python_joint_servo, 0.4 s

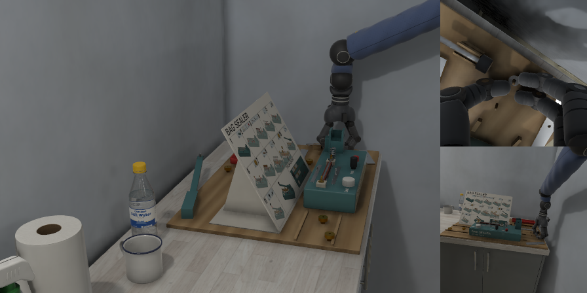R joints 98 56 -126 77 -62 10 -111, 801 -623 14, 0 0 -100, -72 -69 0, 8, tips 0 -16 158, 15 16 160, -15 12 158. Torso joints 828. Base. Camera 119 1112 657, 54 -78 -32, -83 -56 -3
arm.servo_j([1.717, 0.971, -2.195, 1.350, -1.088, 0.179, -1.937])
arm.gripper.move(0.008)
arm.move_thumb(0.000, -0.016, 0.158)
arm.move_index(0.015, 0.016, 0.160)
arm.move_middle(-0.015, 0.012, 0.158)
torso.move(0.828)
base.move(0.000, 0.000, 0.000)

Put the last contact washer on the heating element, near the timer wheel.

arm.servo_j([1.770, 0.990, -2.177, 1.401, -1.149, 0.173, -1.903])
arm.gripper.move(0.000)
arm.move_thumb(0.000, -0.012, 0.156)
arm.move_index(0.015, 0.011, 0.158)
arm.move_middle(-0.015, 0.011, 0.158)
